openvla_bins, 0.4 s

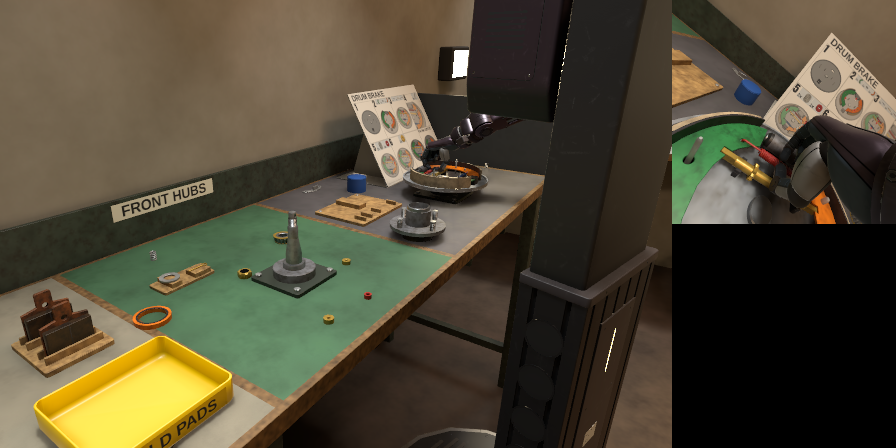R 272 -155 1367, -20 87 44, -74 -43 51, 2, tips 14 26 91, 16 44 92, 6 37 54, -9 35 49, -18 34 44. Base. Camera 412, 0 -93 -36

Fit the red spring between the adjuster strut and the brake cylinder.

128 128 128 128 128 128 17 127 122 130 127 134 131 128 128 128 128 128 128 128 128 128 128 128 128
